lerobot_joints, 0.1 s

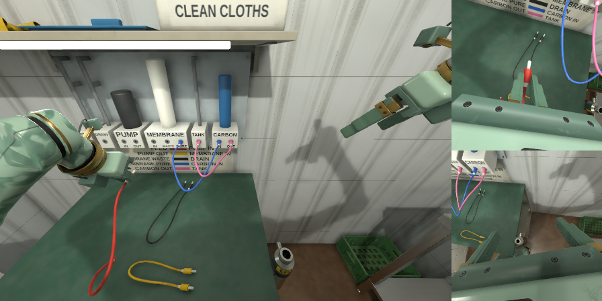R joints 107 70 -61 116 137 -117 69, 427 -307 485, 52 20 -83, 34 -94 -1, 110. L joints 56 52 -28 133 120 -145 112, 435 272 332, 51 -1 -86, -1 -100 0, 13. Torso joints 422. Base. Head 0 33. Camera 130 0 620, 84 0 -55, 0 -100 0
{"right_j1.pos": 107.2, "right_j2.pos": 69.7, "right_j3.pos": -60.9, "right_j4.pos": 116.5, "right_j5.pos": 136.9, "right_j6.pos": -117.1, "right_j7.pos": 69.3, "right_grip.pos": 100, "left_j1.pos": 55.5, "left_j2.pos": 51.7, "left_j3.pos": -28.3, "left_j4.pos": 132.9, "left_j5.pos": 119.7, "left_j6.pos": -145.3, "left_j7.pos": 111.5, "left_grip.pos": 12, "t1.pos": 422.4, "forward.pos": 0.0, "left.pos": 0.0, "turn_left.pos": 0.0, "pan.pos": 0.0, "tilt.pos": 33.1}

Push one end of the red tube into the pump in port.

{"right_j1.pos": 107.1, "right_j2.pos": 69.8, "right_j3.pos": -60.9, "right_j4.pos": 116.4, "right_j5.pos": 136.8, "right_j6.pos": -117.0, "right_j7.pos": 69.1, "right_grip.pos": 100, "left_j1.pos": 55.7, "left_j2.pos": 51.7, "left_j3.pos": -28.5, "left_j4.pos": 132.8, "left_j5.pos": 119.7, "left_j6.pos": -145.4, "left_j7.pos": 111.7, "left_grip.pos": 0, "t1.pos": 422.4, "forward.pos": 0.1, "left.pos": 49.2, "turn_left.pos": 0.0, "pan.pos": 0.0, "tilt.pos": 33.1}
